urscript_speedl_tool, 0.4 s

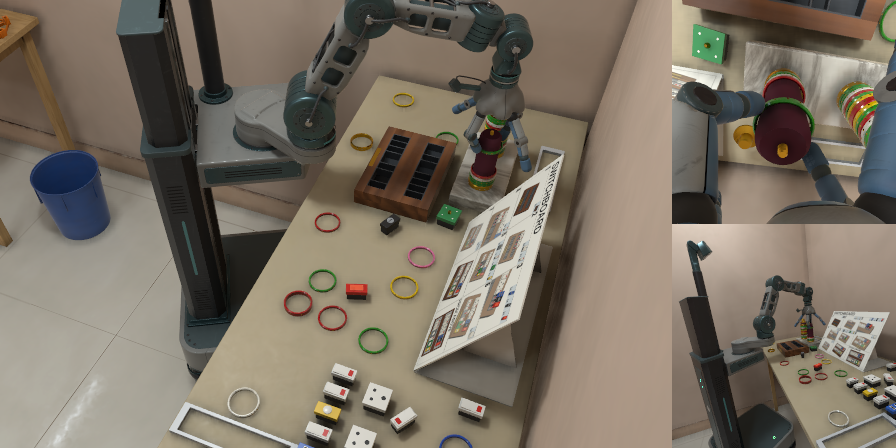R 343 968 1135, 0 100 0, 84 0 54, 55, tips 0 -37 157, 118 0 144, 0 37 157, -113 0 146. Base. Camera 1134, 0 74 67, 100 0 0

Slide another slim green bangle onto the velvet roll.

speedl(in_tool([-0.001, -0.001, 0.137, 0.00, 0.00, 0.00]), a=5)
rq_move(191)
set_thumb([0.000, 0.000, 0.000])
set_index([0.000, 0.000, 0.000])
set_middle([0.000, 0.003, 0.000])
set_ring([0.000, 0.000, 0.000])
set_base([0.000, 0.000, 0.000])
